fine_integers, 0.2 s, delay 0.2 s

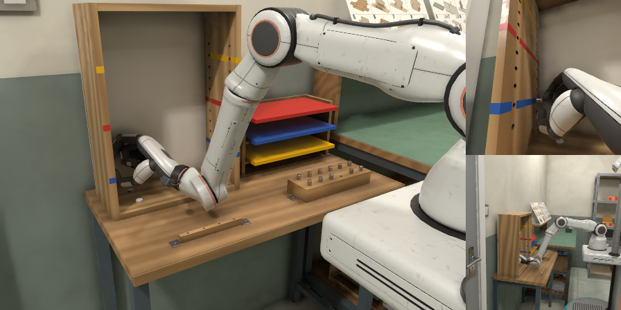R 810 340 91, 60 71 -37, 64 -15 76, 9, tips 24 45 154, 25 89 157, 9 62 102, -14 57 90, -31 57 79. Base. Camera -181 561 480, 80 -49 -35, -52 -85 0
80963,33954,9087,15673,20259,17457,942,2363,4472,15428,2490,8928,15654,907,6162,10217,-1431,5742,9018,-3091,5666,7906,0,0,0

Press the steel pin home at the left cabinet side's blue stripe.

80948,35402,9084,15677,20271,17436,948,2374,4480,15431,2470,8961,15660,907,6162,10517,-1438,5716,9340,-3072,5633,8230,-1,-41,-17
